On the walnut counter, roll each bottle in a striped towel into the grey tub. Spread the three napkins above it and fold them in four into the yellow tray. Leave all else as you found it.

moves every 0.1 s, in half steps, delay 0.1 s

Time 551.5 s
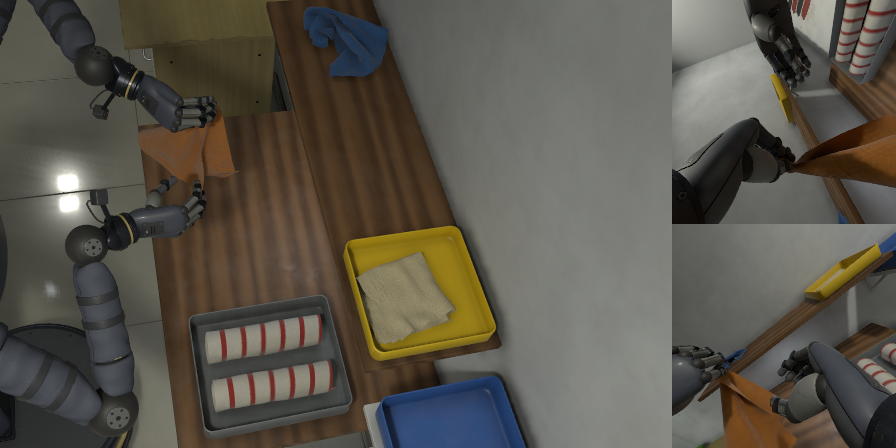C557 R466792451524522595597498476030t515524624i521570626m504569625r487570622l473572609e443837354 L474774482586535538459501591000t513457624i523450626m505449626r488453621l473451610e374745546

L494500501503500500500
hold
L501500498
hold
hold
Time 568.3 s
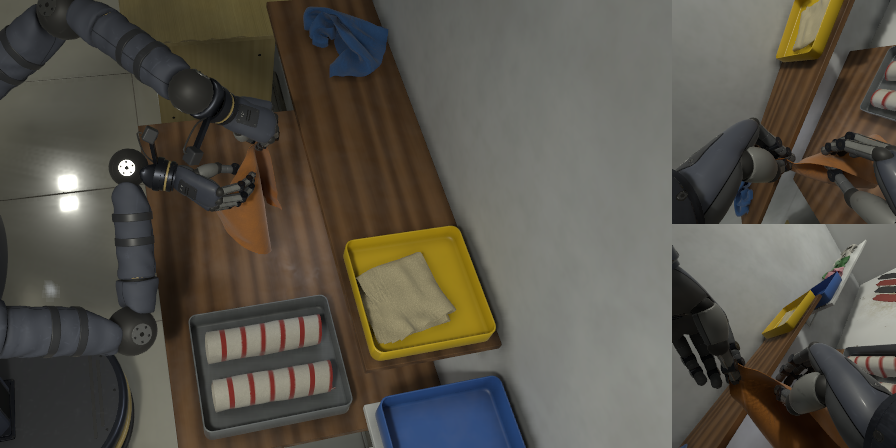C557 R496789459582517554555500417003t516540622i521557624m504559625r487558622l473560609e447829390 L500773465505591540401500512000t513456624i523450626m505449627r488453621l473451610e411735500

Rt501509497l500498500
Rt500505499i500495499r500498500l500498500
Rt500502499i499497499
Rt500499500m500500501
Rt500498501i500498500m500501501r500499500l500499500
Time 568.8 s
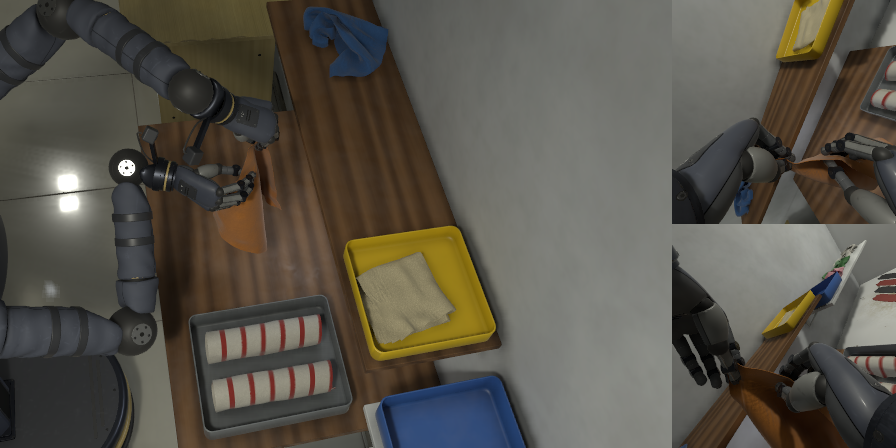C557 R496789459582517554555500417000t515544622i521557625m504557624r487554622l473556609e447829390 L500773465505591540401500512000t513456624i523450626m505449627r488453621l473451610e411735500

Rt500497501i500499500
Rt500497501
Rt500497501i500501500r500499500
hold
Rt500498501
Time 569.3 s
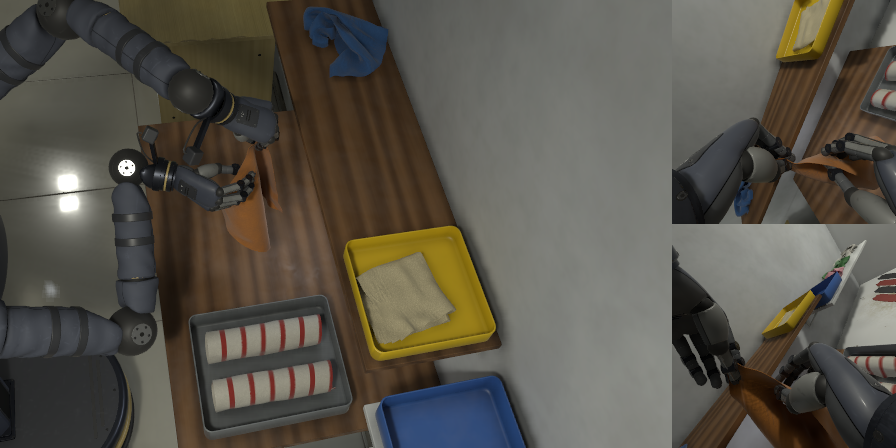C557 R496789459582517554555500417003t515539623i521557625m504558625r487553622l473556609e447829390 L500773465505591540401500512000t513456624i523450626m505449627r488453621l473451610e411735500

Rm500501501
hold
Rt500499500
Rl500499500
hold
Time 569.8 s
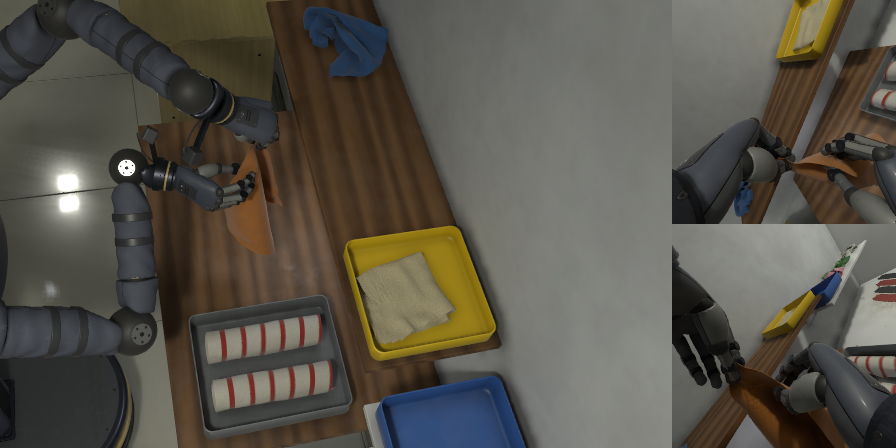C557 R496789459582517554555500417005t515538624i521557625m504558625r487553622l473555609e447829390 L500773465505591540401500512000t513456624i523450626m505449627r488453621l473451610e411735500

hold
hold
hold
hold
hold
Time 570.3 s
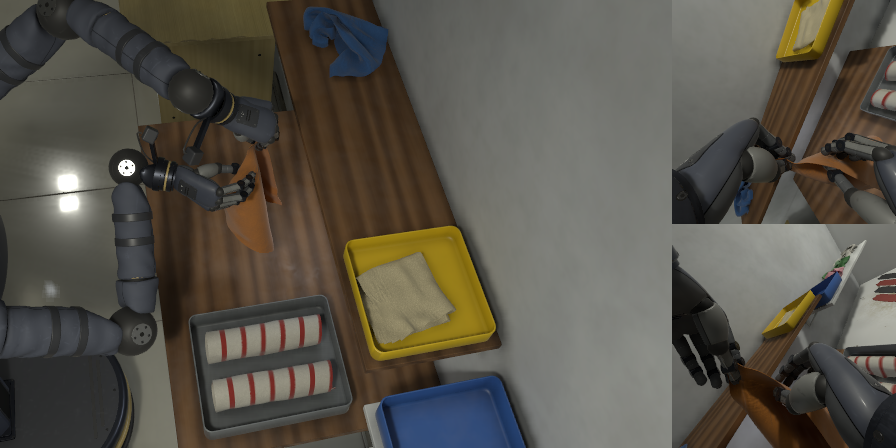C557 R496789459582517554555500417005t515537624i521557625m504558625r487553622l473555609e447829390 L500773465505591540401500512000t513456624i523450626m505449627r488453621l473451610e411735500

hold
hold
hold
hold
hold
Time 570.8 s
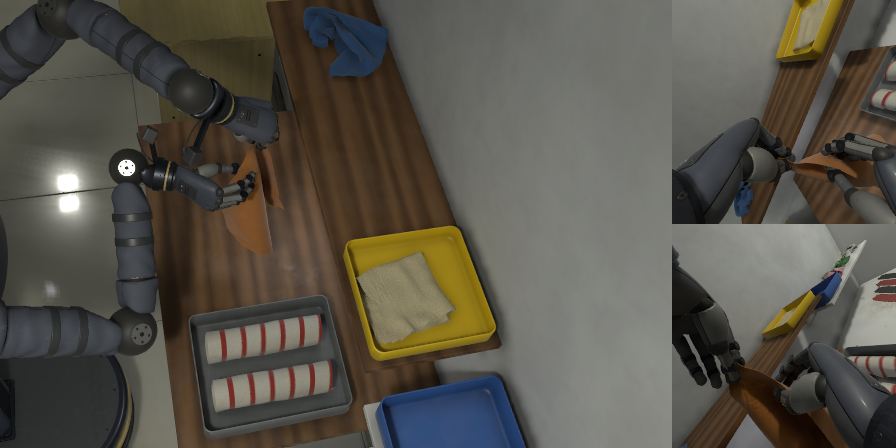C557 R496789459582517554555500417005t515537624i521557625m504558625r487553622l473555609e447829390 L500773465505591540401500512000t513456624i523450626m505449627r488453621l473451610e411735500

hold
hold
hold
hold
hold
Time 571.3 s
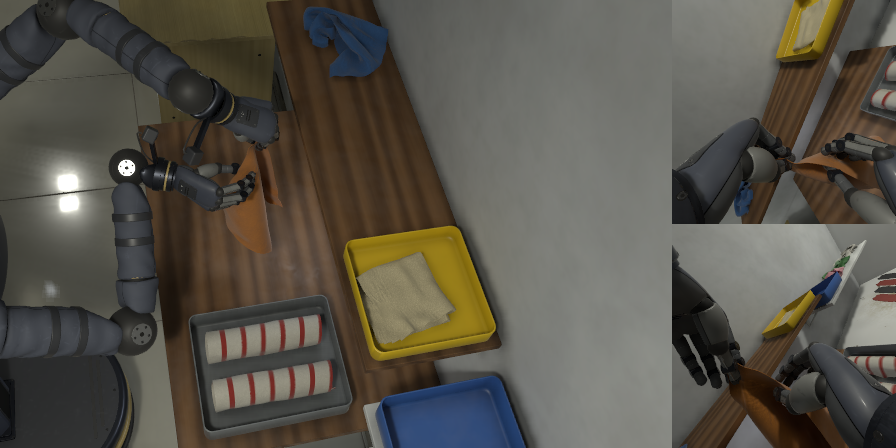C557 R496789459582517554555500417005t515537624i521557625m504558625r487553622l473555609e447829390 L500773465505591540401500512000t513456624i523450626m505449627r488453621l473451610e411735500

hold
hold
hold
hold
hold
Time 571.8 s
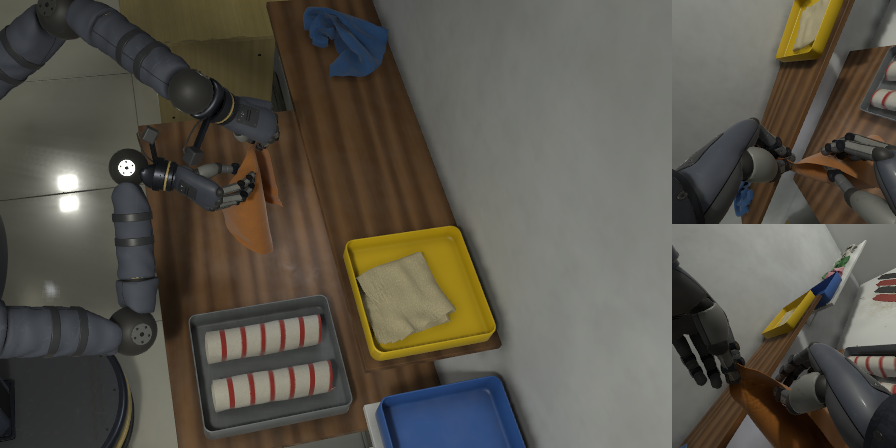C557 R496789459582517554555500417005t515537624i521557625m504558625r487553622l473555609e447829390 L500773465505591540401500512000t513456624i523450626m505449627r488453621l473451610e411735500

hold
hold
hold
hold
hold
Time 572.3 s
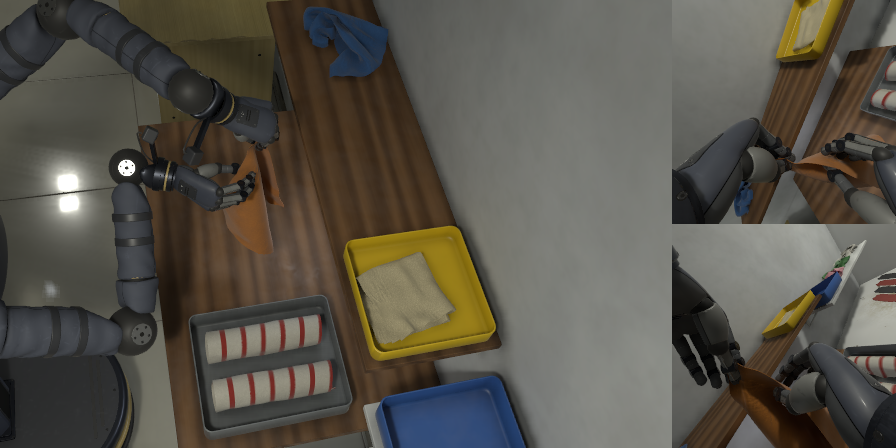C557 R496789459582517554555500417005t515537624i521557625m504558625r487553622l473555609e447829390 L500773465505591540401500512000t513456624i523450626m505449627r488453621l473451610e411735500

hold
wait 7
R500502500
R499506502
R497512500
R496516502
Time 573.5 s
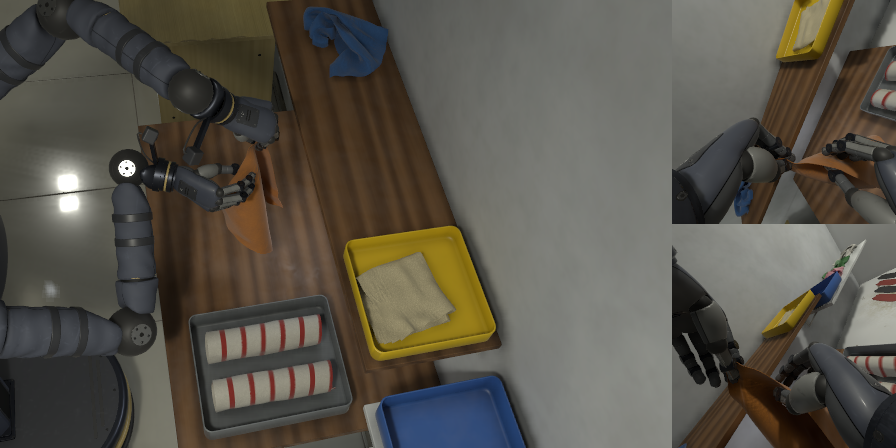C557 R496790459582518554555500417005t515537624i521557625m504558625r487553622l473555609e446830390 L500773465505591540401500512000t513456624i523450626m505449627r488453621l473451610e411735500

R496522502
R494526501e496512489
R494530501e494512488
R494530501e493514490
R494532501
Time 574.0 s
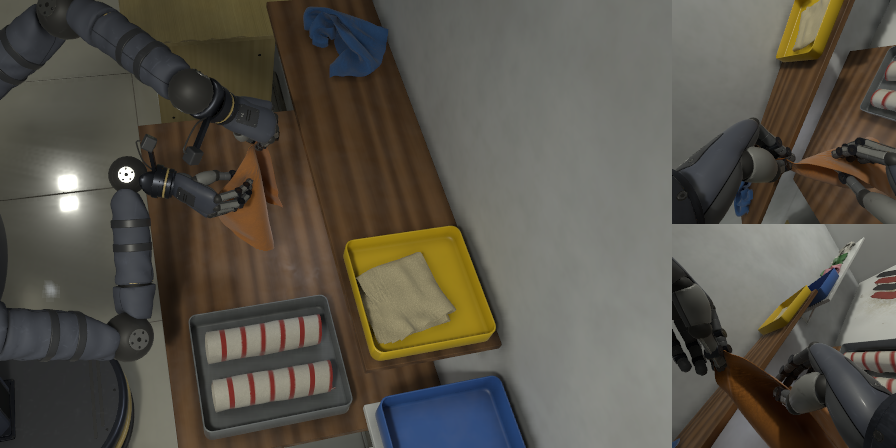C557 R494797459582517554555500417005t515537624i521557625m504558625r487553622l473555609e445832388 L500773465505591540401500512000t513456624i523450626m505449627r488453621l473451610e411735500

R494532501
R495532504
R495532504
R494532501
R496530499
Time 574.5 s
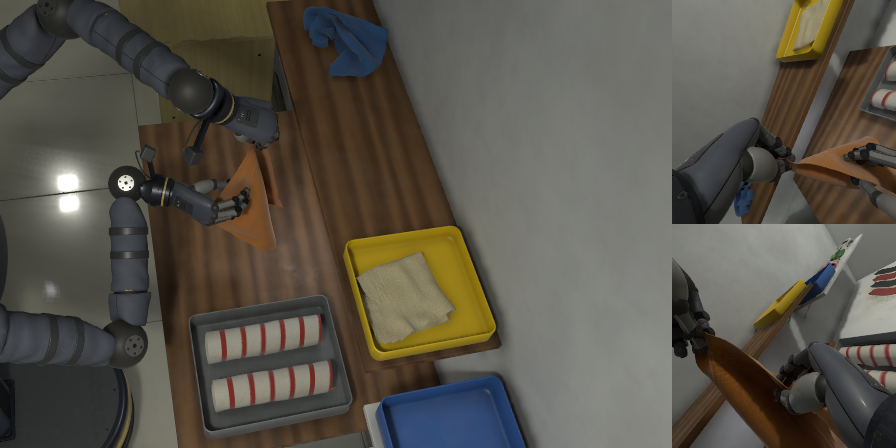C557 R493806460582517554555500417005t515537624i521557625m504558625r487553622l473555609e441838386 L500773466505591540401500512000t513456624i523450626m505449627r488453621l473451610e411735500

R496532502e494510491
R496532502
R496532502
R496532502
R496530502
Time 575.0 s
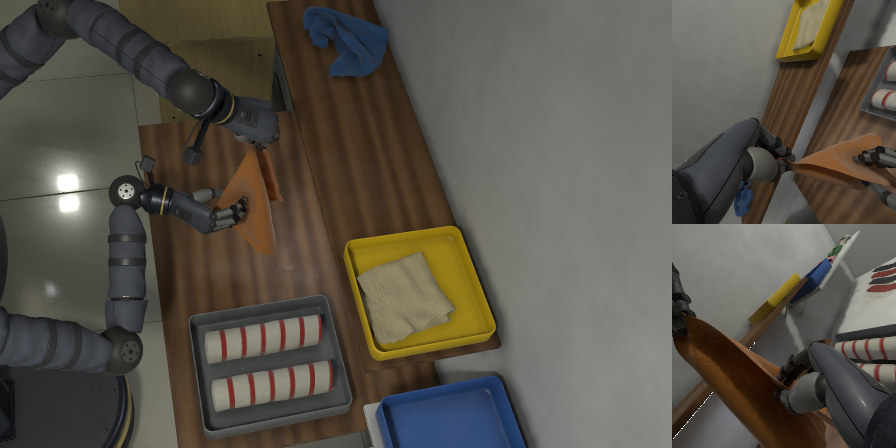C557 R492815460582517554555500417005t515537624i521557625m504558625r487553622l473555609e439841384 L500773465505591540401500512000t513456624i523450626m505449627r488453621l473451610e411735500

R496530502
R496532502
R496530502e494508491
R494530501
R497530500
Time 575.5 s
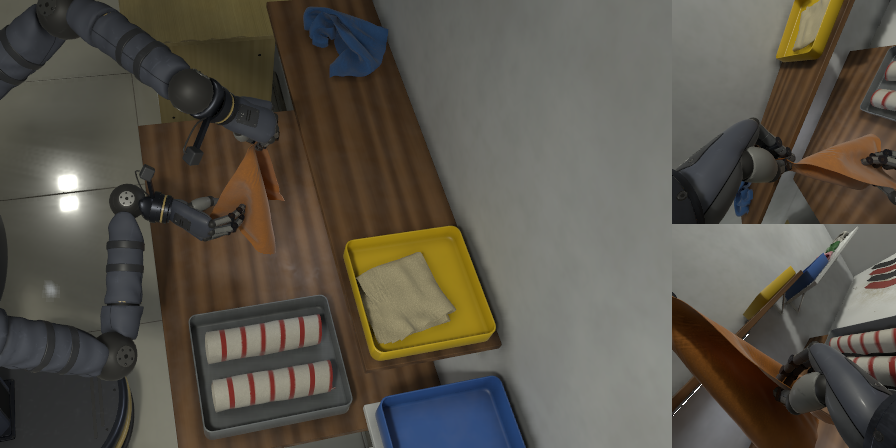C557 R491822461582517554555500417005t515537624i521557625m504558625r487553622l473555609e437844383 L500773465505591540401500512000t513456624i523450626m505449627r488453621l473451610e411735500

R497526500
R497520500
R497514500
R499508502
hold
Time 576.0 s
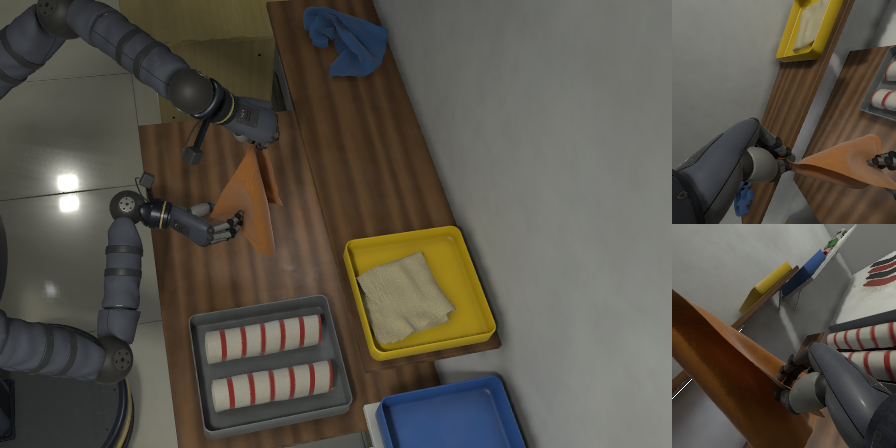C557 R490828461582517554555500417005t515537624i521557625m504558625r487553622l473555609e435846382 L500773465505591540401500512000t513456624i523450626m505449627r488453621l473451610e411735500

R500500500
hold
hold
hold
hold
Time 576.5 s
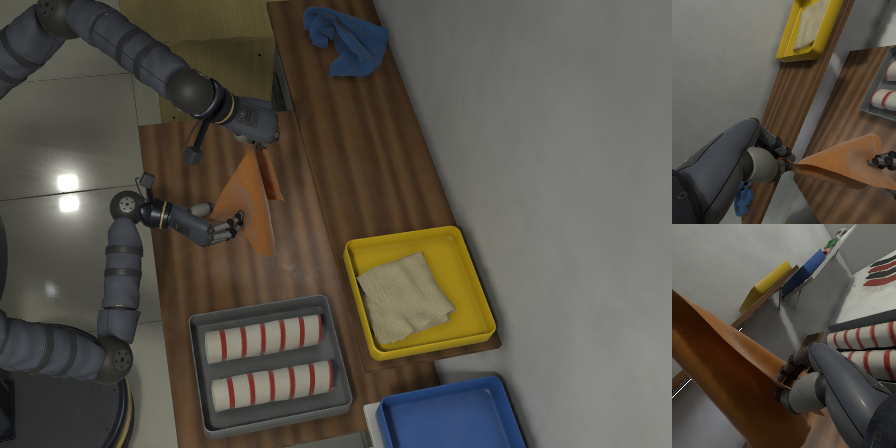C557 R491828461582517554555500417005t515537624i521557625m504558625r487553622l473555609e435846382 L500773465505591540401500512000t513456624i523450626m505449627r488453621l473451610e411735500

hold
hold
hold
hold
hold
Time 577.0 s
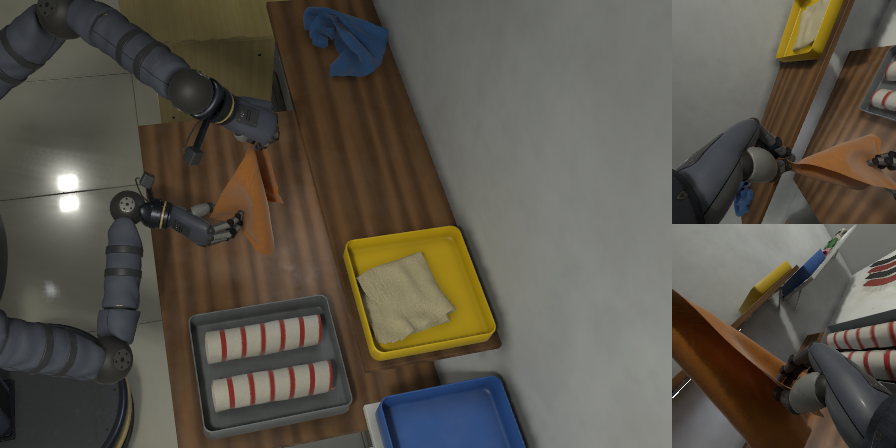C557 R491828461582517554555500417005t515537624i521557625m504558625r487553622l473555609e435846382 L500773465505591540401500512000t513456624i523450626m505449627r488453621l473451610e411735500

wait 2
R497500500
R494502498
R491504498
R488506496
R485508497
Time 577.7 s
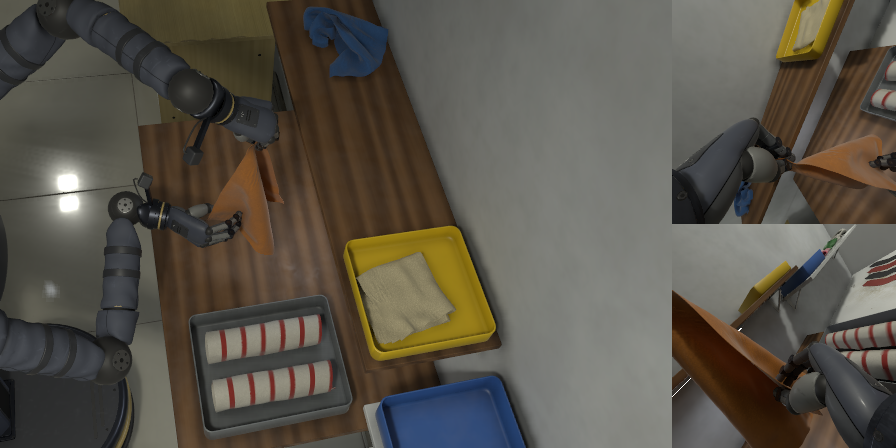C557 R489829461582517554555500417005t515537624i521557625m504558625r487553622l473555609e434847381 L500773465505591540401500512000t513456624i523450626m505449627r488453621l473451610e411735500

R484508495
R482508497
R482508497502498501500
R482508497e481518499
R485510497500500500500e476520499
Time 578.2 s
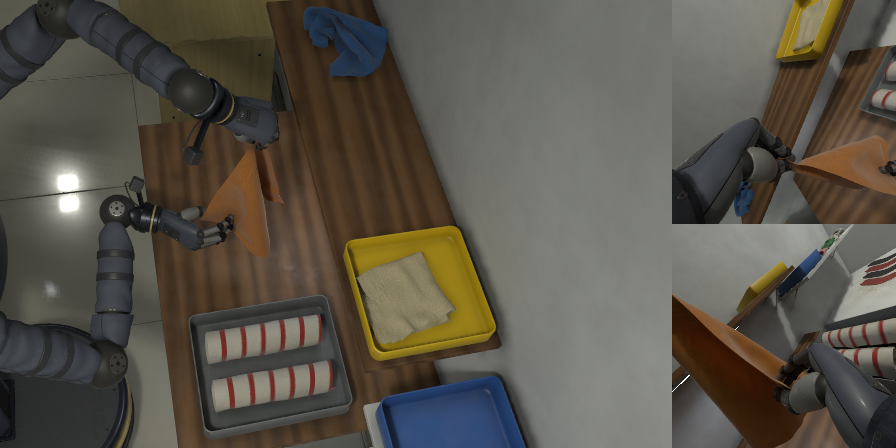C557 R484831459581518555556501417005t515537624i521557625m504558625r487553622l473555609e431850380 L500773465505591540401500512000t513456624i523450626m505449627r488453621l473451610e411735500

R484508498
R487506498
R491504498
R494502498
hold
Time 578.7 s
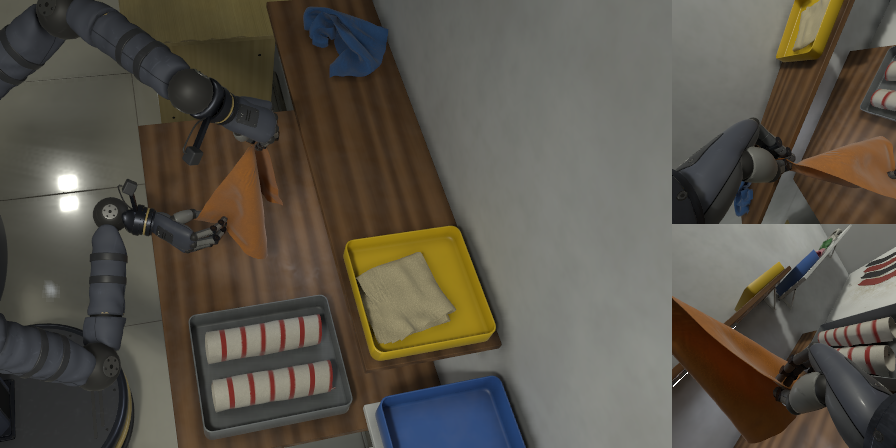C557 R482832459582517555556500417005t515537624i521557625m504558625r487553622l473555609e428852380 L500773465505591540401500512000t513456624i523450626m505449627r488453621l473451610e411735500

hold
hold
hold
hold
hold
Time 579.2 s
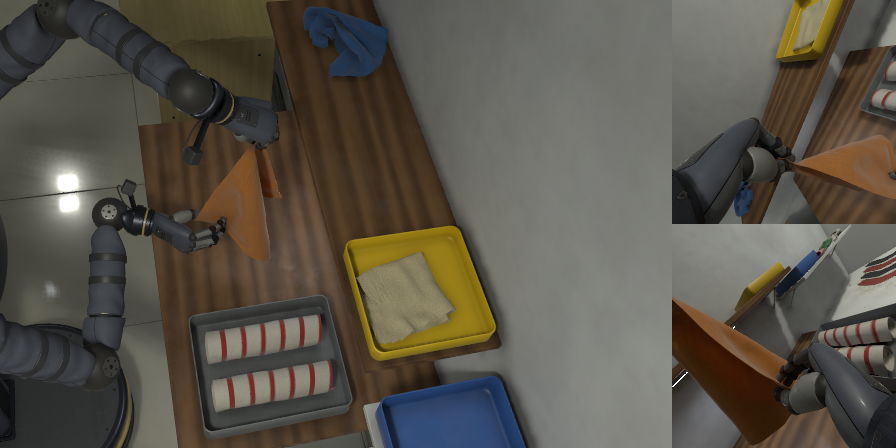C557 R481832459582517555556500417005t515537624i521557625m504558625r487553622l473555609e428852380 L500773465505591540401500512000t513456624i523450626m505449627r488453621l473451610e411735500

hold
R500500500
hold
hold
hold
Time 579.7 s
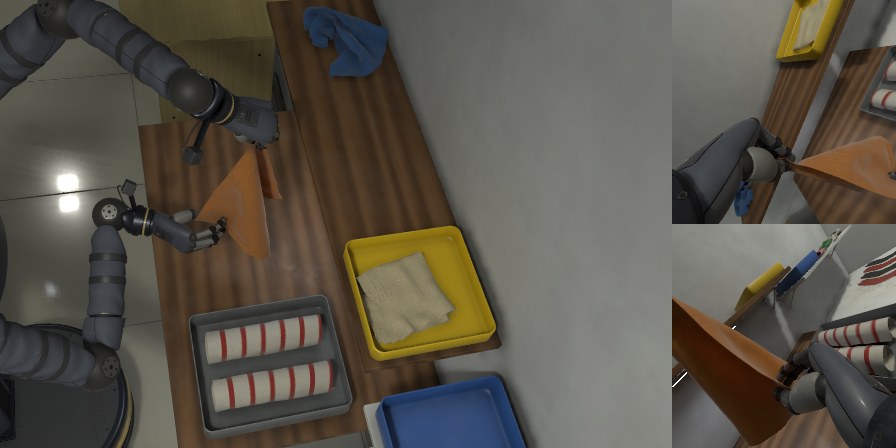C557 R481832459582517555556500417005t515537624i521557625m504558625r487553622l473555609e428852380 L500773465505591540401500512000t513456624i523450626m505449627r488453621l473451610e411735500

hold
hold
hold
hold
hold
hold
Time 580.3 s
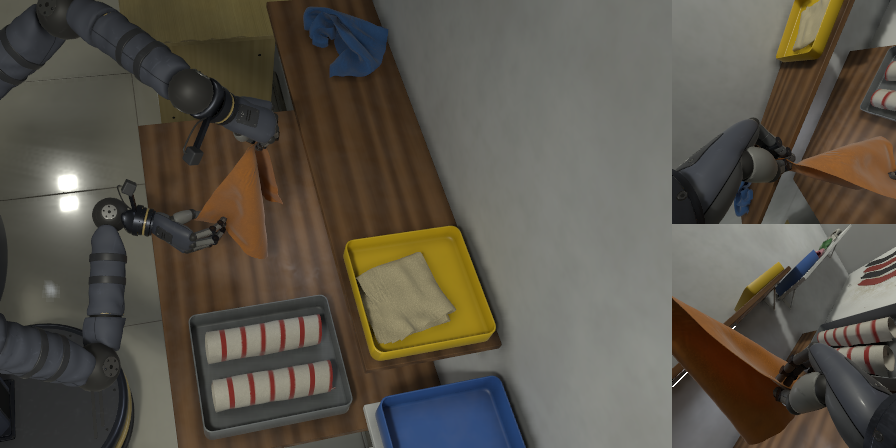C557 R481832459582517555556500417005t515537624i521557625m504558625r487553622l473555609e428852380 L500773465505591540401500512000t513456624i523450626m505449627r488453621l473451610e411735500

hold
hold
hold
hold
hold
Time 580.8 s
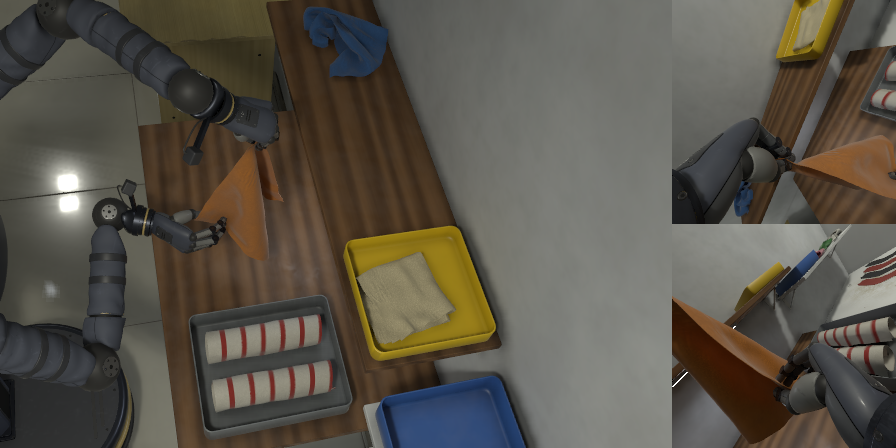C557 R481832459582517555556500417005t515537624i521557625m504558625r487553622l473555609e428852380 L500773465505591540401500512000t513456624i523450626m505449627r488453621l473451610e411735500

hold
hold
hold
hold
hold
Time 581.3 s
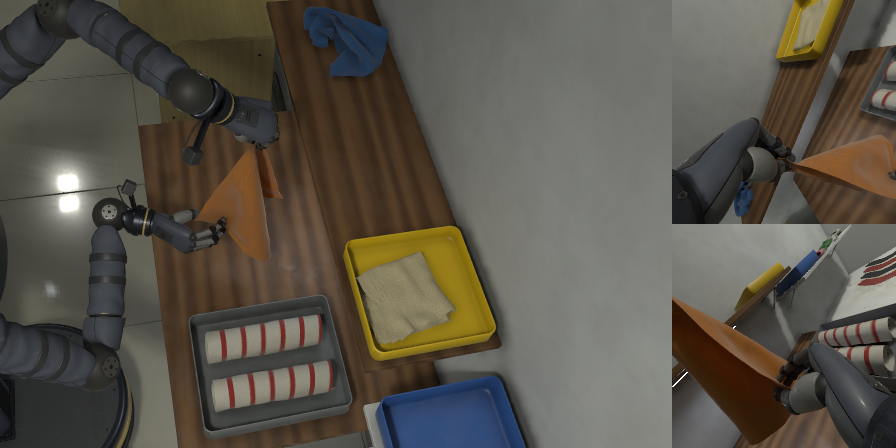C557 R481832459582517555556500417005t515537624i521557625m504558625r487553622l473555609e428852380 L500773465505591540401500512000t513456624i523450626m505449627r488453621l473451610e411735500

hold
R496498499
R494498498
R491496498
R490496497
R487494498e486510502
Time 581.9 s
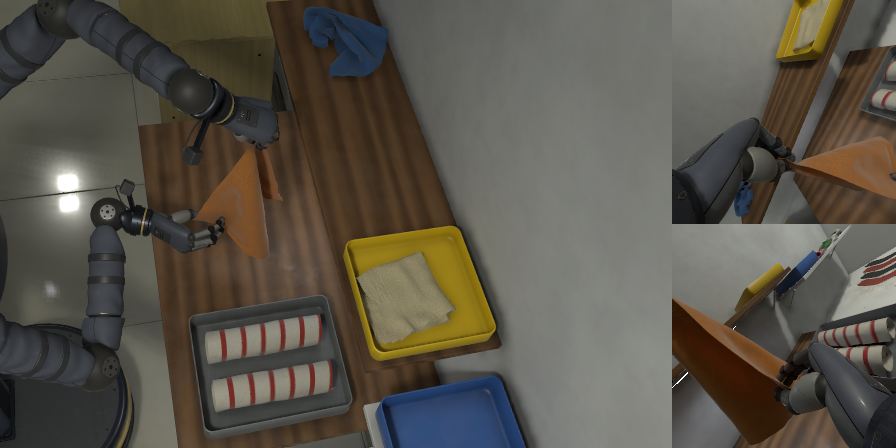C557 R480832459582518555556500417005t515537624i521557625m504558625r487553622l473555609e428852380 L500773465505591540401500512000t513456624i523450626m505449627r488453621l473451610e411735500

R487494498e479514505
R488494496e481514506
R490494497
R491494498
R493496500
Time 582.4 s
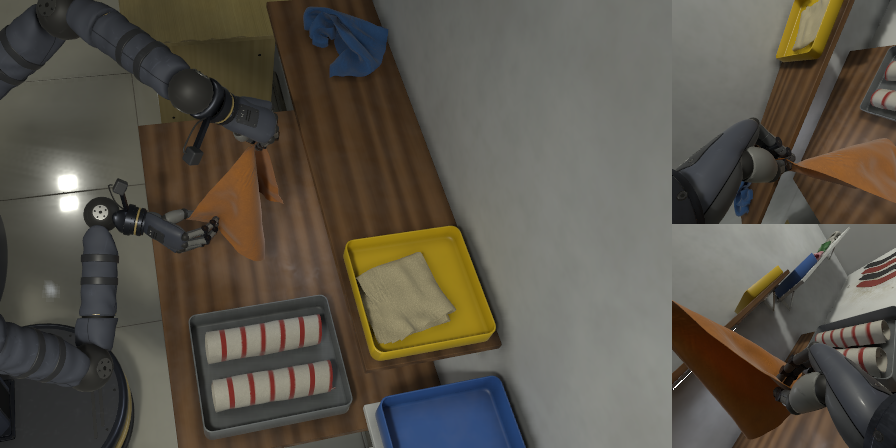C557 R477831458582518555556500417005t515537624i521557625m504558625r487553622l473555609e424855381 L500773465505591540401500512000t513456624i523450626m505449627r488453621l473451610e411735500

hold
hold
R498500499
Rt500497501i500502501r500506500l500506500
hold
